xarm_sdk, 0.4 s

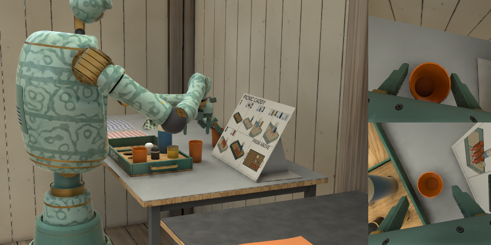R 518 -8 135, 8 34 -94, 97 -24 0, 80. L 735 221 64, 68 -3 -74, -5 -100 0, 76. Base. Camera -282 -1869 556, 37 91 -19, 93 -37 0
right.set_servo_cartesian([517.7, -8.1, 134.7, 179.9, -20.3, 76.1])
right.set_gripper_position(618)
left.set_servo_cartesian([735.4, 221.3, 64.4, 179.9, -42.6, -2.6])
left.set_gripper_position(584)
base.move(0.0, 0.0, 0.0)

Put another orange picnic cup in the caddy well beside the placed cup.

right.set_servo_cartesian([517.8, -8.1, 134.6, 179.9, -20.3, 76.1])
left.set_servo_cartesian([735.0, 221.7, 64.7, 179.9, -42.6, -2.8])
left.set_gripper_position(538)
base.move(0.0, -0.1, 0.0)
